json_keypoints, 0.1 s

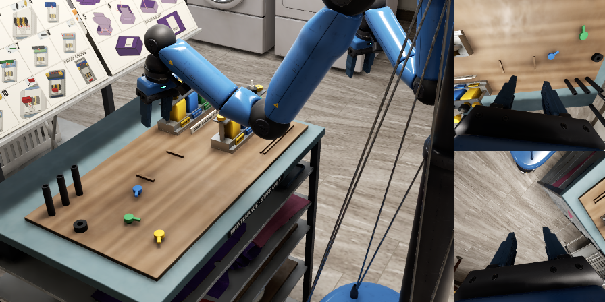R 301 -337 165, 14 -8 -99, 48 88 0, 53. L 555 303 207, 17 2 -98, 19 98 6, 50. Base. Camera -419 1220 941, 53 -66 -54, -79 -61 -3
{"right": {"points": [284.1, -327.1, 283.7, 283.0, -368.6, 165.4, 318.1, -304.7, 165.1]}, "left": {"points": [534.7, 300.2, 325.7, 562.0, 337.3, 209.4, 548.5, 268.3, 205.5]}, "base": [0.0, 0.0, 0.000]}

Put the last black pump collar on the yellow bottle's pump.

{"right": {"points": [284.0, -326.9, 283.6, 282.8, -368.6, 165.4, 317.9, -304.6, 165.0]}, "left": {"points": [547.0, 362.1, 320.5, 551.2, 400.4, 201.6, 568.1, 332.1, 201.0]}, "base": [0.0, -0.1, 0.000]}
